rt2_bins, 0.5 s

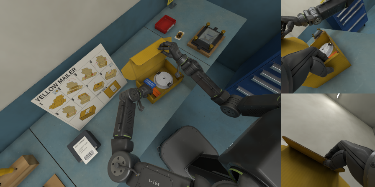R 635 -76 237, 90 38 -23, 24 2 97, 0, tips 12 30 104, 17 40 105, 4 42 104, -12 42 103, -24 41 92. L 517 92 56, 1 -14 -99, -8 99 -14, 4, tips 13 -29 104, 18 -45 105, 3 -46 105, -11 -48 101, -23 -50 92. Base. Camera 298 289 800, 32 -21 -93, -60 -80 -3

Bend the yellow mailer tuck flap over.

0 114 127 144 129 169 127 255 125 104 140 129 138 132 127 134 130 126 136 132 127 130 128 128 127 128 128 128 128 236 124 150 138 130 114 134 128 120 132 128 124 129 127 125 129 128 128 128
